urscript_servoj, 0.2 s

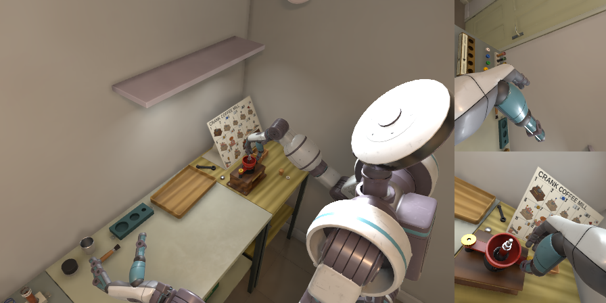R joints 31 28 1 110 21 -88 16, 682 -384 939, 0 0 -100, 99 -15 0, 38, tips 26 26 154, 34 85 155, 9 85 154. L joints 15 20 48 134 49 -66 97, 539 543 1252, 88 -47 11, -47 -80 36, 119, tips 21 14 152, 30 -130 154, 6 -130 154. Torso joints 530. Base. Camera 38 754 2001, 46 -63 -63, -79 -61 4
servoj([0.5384, 0.4892, 0.0150, 1.9174, 0.3713, -1.5329, 0.2770]) # right
rq_move(174) # right
set_thumb([0.026, 0.026, 0.154]) # right
set_index([0.034, 0.085, 0.155]) # right
set_middle([0.009, 0.085, 0.154]) # right
servoj([0.2668, 0.3476, 0.8377, 2.3324, 0.8565, -1.1573, 1.6952]) # left
rq_move(0) # left
set_thumb([0.021, 0.014, 0.152]) # left
set_index([0.030, -0.130, 0.154]) # left
set_middle([0.006, -0.130, 0.154]) # left
set_torso([0.530])
set_base([0.000, 0.000, 0.0000])

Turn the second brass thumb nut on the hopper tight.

servoj([0.5492, 0.4823, 0.0055, 1.9074, 0.3610, -1.5308, 0.2833]) # right
rq_move(199) # right
set_thumb([0.030, 0.038, 0.152]) # right
servoj([0.2664, 0.3472, 0.8375, 2.3345, 0.8562, -1.1580, 1.6959]) # left
